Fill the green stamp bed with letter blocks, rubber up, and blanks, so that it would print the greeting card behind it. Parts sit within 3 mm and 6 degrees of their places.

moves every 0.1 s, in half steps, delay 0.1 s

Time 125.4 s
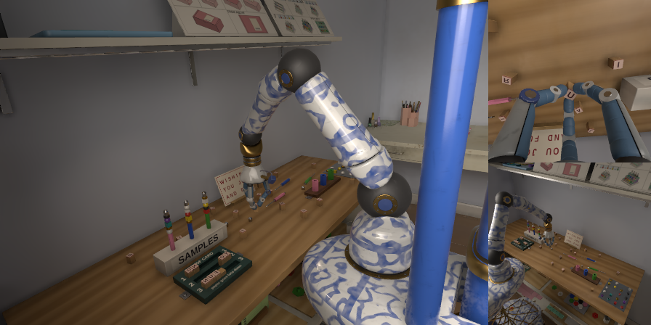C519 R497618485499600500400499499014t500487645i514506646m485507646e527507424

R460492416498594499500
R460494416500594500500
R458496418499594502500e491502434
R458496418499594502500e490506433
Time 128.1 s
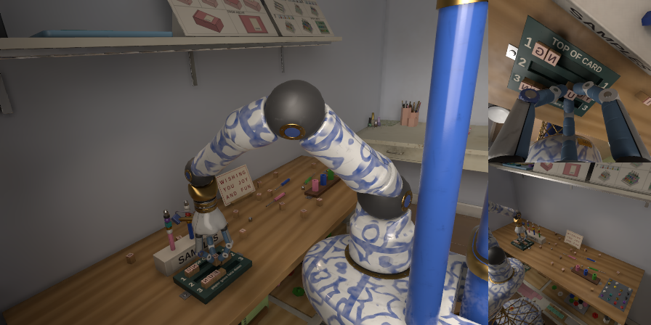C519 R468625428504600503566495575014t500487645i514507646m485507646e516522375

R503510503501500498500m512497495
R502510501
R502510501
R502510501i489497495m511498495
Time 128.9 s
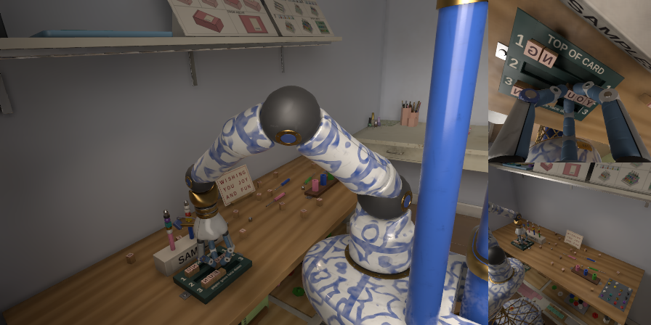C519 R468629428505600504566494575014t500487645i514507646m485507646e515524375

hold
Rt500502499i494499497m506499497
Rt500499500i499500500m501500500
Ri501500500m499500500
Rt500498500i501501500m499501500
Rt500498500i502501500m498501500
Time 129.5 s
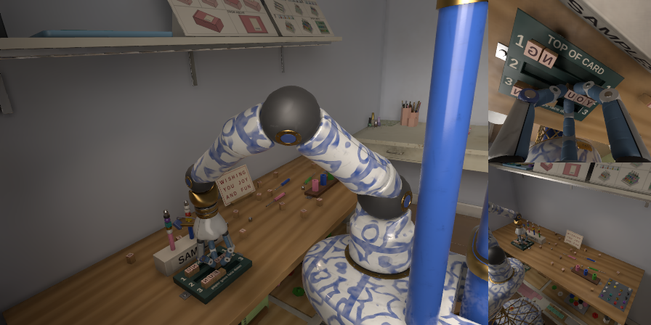C519 R468629428504600504566494575017t500486645i515508646m483508647e515524375

Rt500497500i502502500m498502500
Rt500494501i504503500m496503500
Rt500493501m498503500
Rt500494501i503502500
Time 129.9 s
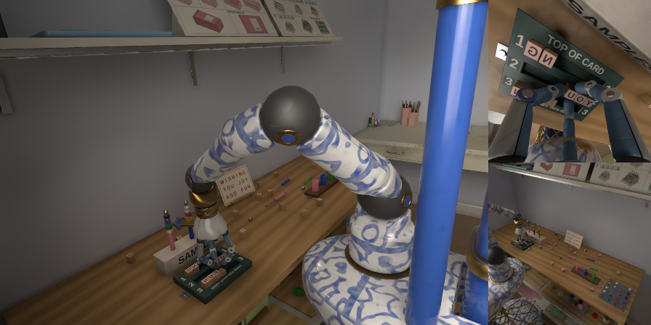C519 R468629428504600504566494575025t500482645i518510646m481510646e515524375

hold
R502496501t500498501
R502488501
R508472506
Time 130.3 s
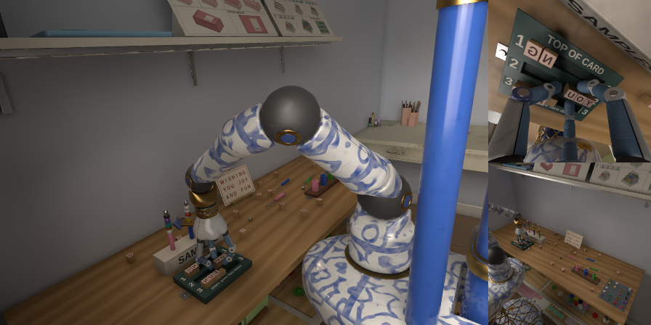C519 R468628428504600504566494575030t500477646i520511646m480511646e515523376

R519456518
R543452539498496499500e529466518
R568460565498494499500e529460534
R586472585500494500500e528458545
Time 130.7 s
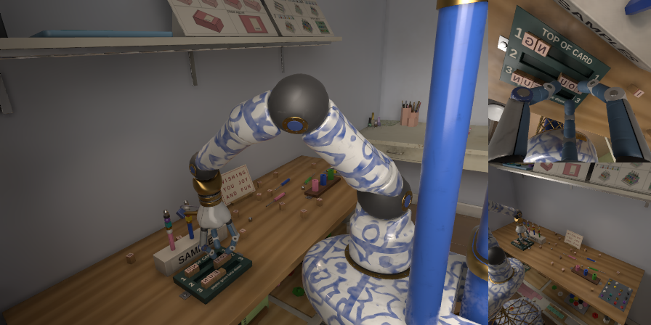C519 R475620434504600504564494576031t500476647i520511646m480511646e521516380

R594480594500494500500e526460554
R597486596500492500500e522466559
R597490596500492500500
R598492595500492500500
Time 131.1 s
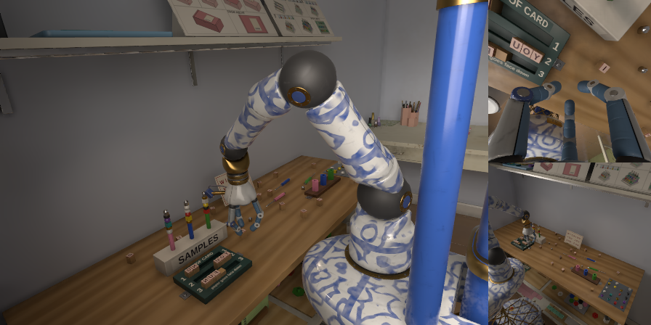C519 R494616453503600503561496579031t500476647i520511646m480511646e526508392

R598494595501492498500
R597496596501494498500
R596496598501494498500
R597496596500492500500e502500574
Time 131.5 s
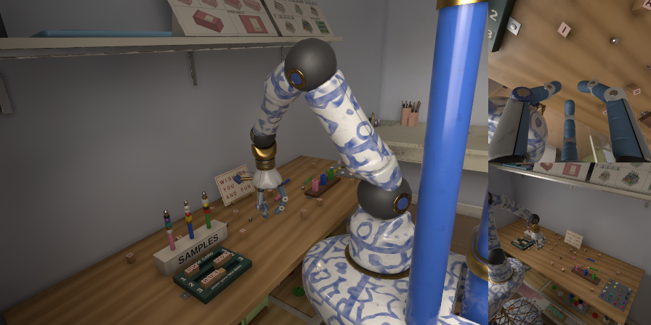C519 R514615472502600502557497582031t500476647i520511646m480512646e529505408

R597496596500492500500
R597498596501492498500
R597500596501492498500
R597500596501494498500
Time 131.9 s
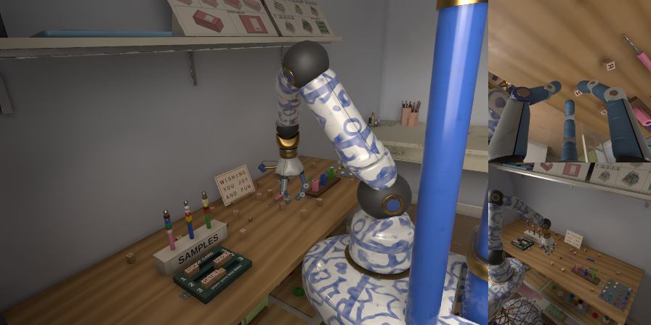C519 R535614491502600502552498586031t500476647i520511646m480511646e530506425

R597500596500494500500
R596500595502492501500e513530592
R597502593502492501500
R597502593501492498500
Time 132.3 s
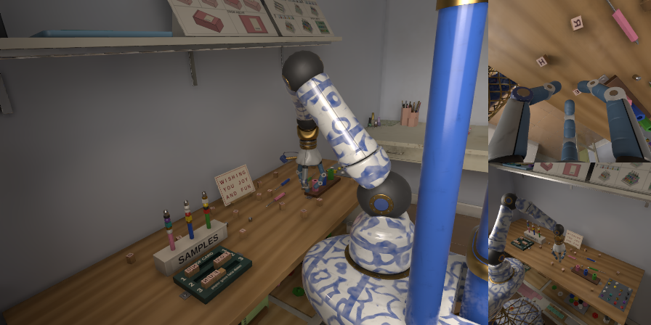C519 R555614511501600501547499588031t500476647i520511646m480511646e533513445

R598504595501494498500
R598504595503494500500
R596506595502494501500
R596506595502492501500e559562589
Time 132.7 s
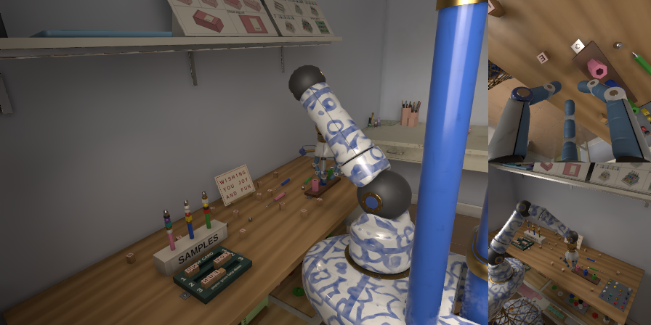C519 R576615530501600500543499590031t500476647i520511646m480512646e543522465

R596510595500492500500
R594514594501492498500
R591520591503494500500
R575524576503494500500
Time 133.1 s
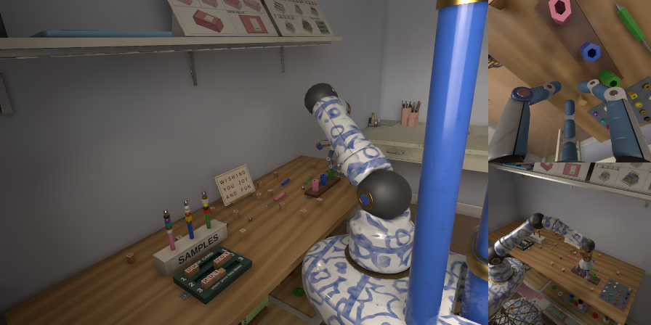C519 R596618549501600499537501593031t500476647i520511646m480512646e560539481

R553524553
R526516529503498500500
R508506512
hold
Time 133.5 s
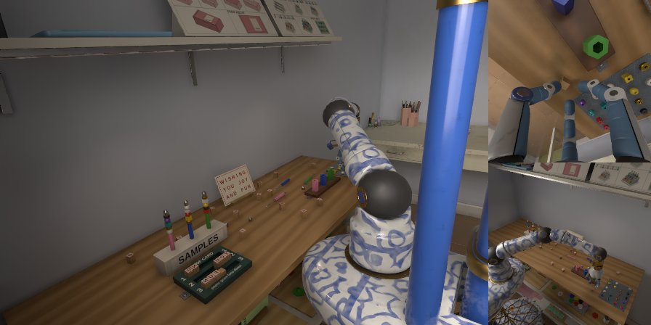C519 R606622559500600499535500594031t500476647i520511646m480512646e570548486

hold
hold
hold
hold
R504500495500502500500
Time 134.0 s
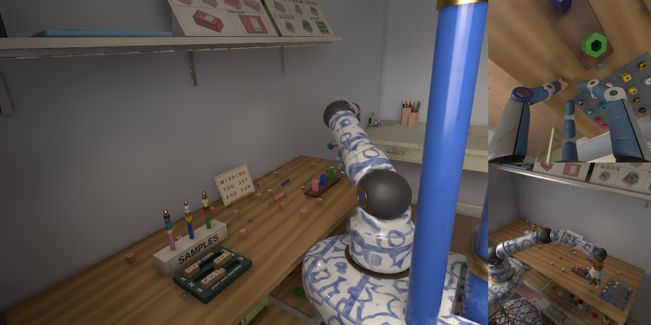C519 R605622559501600500535500594031t500476647i520511646m480512646e569547486

R507500488500506500500
R510500485499508502500
R510500485499506502500
hold
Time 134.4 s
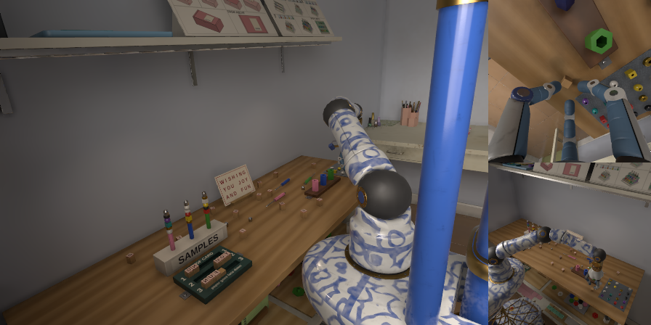C519 R607622556500600500539500592031t500476647i520511646m480512646e569546485

hold
hold
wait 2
R500506497
R499516494501500498500
